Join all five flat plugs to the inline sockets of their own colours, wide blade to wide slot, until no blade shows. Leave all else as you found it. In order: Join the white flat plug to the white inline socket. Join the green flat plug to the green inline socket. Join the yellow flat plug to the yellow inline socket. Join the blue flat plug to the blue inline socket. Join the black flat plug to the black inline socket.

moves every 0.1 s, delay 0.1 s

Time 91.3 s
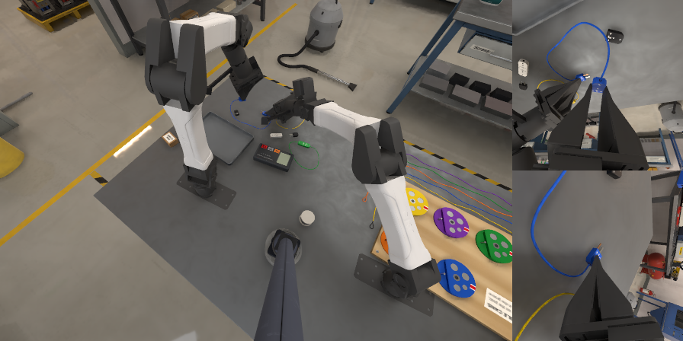C562 R513663403451568555460427555000 L489638401530595508475500597015

L523507492494564487500
L526514505496560483500
L529522517497554481500
L529531526499541483500
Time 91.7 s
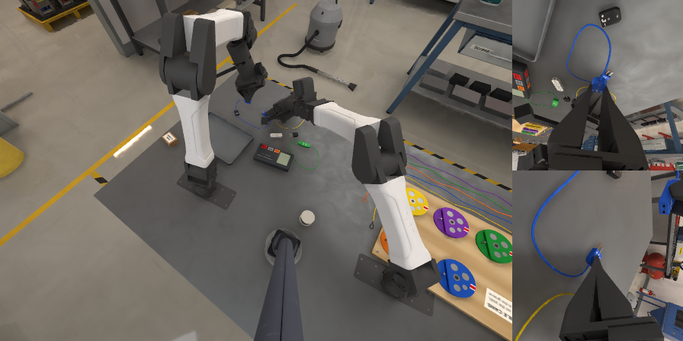C562 R513663403451568555460427555000 L494640401535593486524506597015

L526536527501529486500
L519535517500518491500
L513531506500510494500
L509522500499506496500
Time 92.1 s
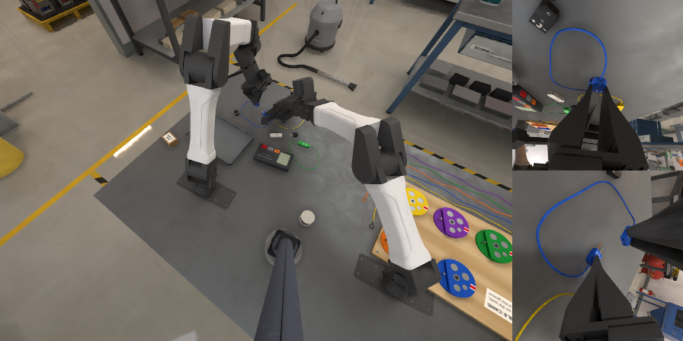C562 R513663403451568555460427555000 L501652408539587470556503583015

L505514497
L504507498500502498500
hold
hold
